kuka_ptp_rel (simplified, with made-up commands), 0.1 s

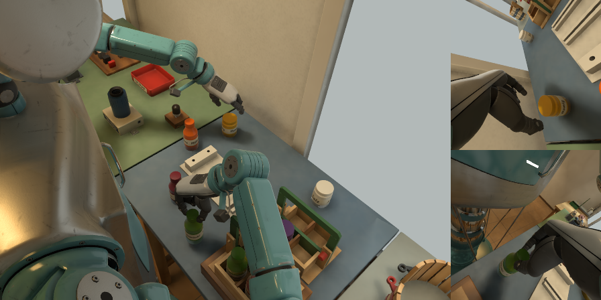R joints 49 16 -69 106 79 -82 -43, 266 27 129, -10 -6 -99, -54 84 0, 12, tips 15 27 124, 15 64 125, 7 44 68. L joints 47 63 -62 98 61 -34 -28, 525 328 113, 35 24 -91, -56 83 0, 42, tips 15 -8 125, 15 -86 126, 7 -44 74. Torso joints 359. Base. Camera 125 -383 831, 32 58 -75, 89 -47 1

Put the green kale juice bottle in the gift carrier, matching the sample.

R: PTP_REL {A1 1.69, A2 0.01, A3 1.71, A4 2.41, A5 1.30, A6 -1.36, A7 3.87}
R: GRIP(0.0)
R: SET_middle({middle_x 0.0, middle_y 0.0, middle_z -0.9})
L: GRIP(41.8)
